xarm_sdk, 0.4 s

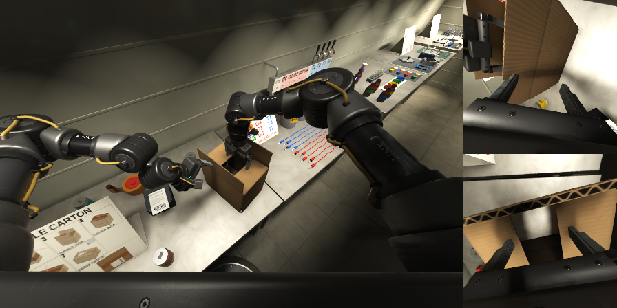R 564 -27 220, 0 0 -100, -68 -74 0, 110. L 455 111 268, 47 -43 -77, -57 51 -64, 84. Base. Head 0 50. Camera 126 1 785, 64 0 -77, 0 -100 0
right.set_servo_cartesian([564.4, -27.2, 219.8, 179.9, -0.1, -42.6])
right.set_gripper_position(848)
left.set_servo_cartesian([454.7, 110.9, 267.8, -140.2, -0.2, -132.0])
left.set_gripper_position(649)
base.move(0.0, 0.0, 0.0)
head.move(0.1, 50.0)

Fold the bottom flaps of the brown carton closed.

right.set_servo_cartesian([564.7, -28.1, 217.2, 179.9, 0.0, -42.6])
right.set_gripper_position(850)
left.set_servo_cartesian([481.2, 87.9, 256.7, -139.9, -0.1, -132.1])
base.move(-0.1, 0.0, 0.0)
head.move(0.0, 50.0)
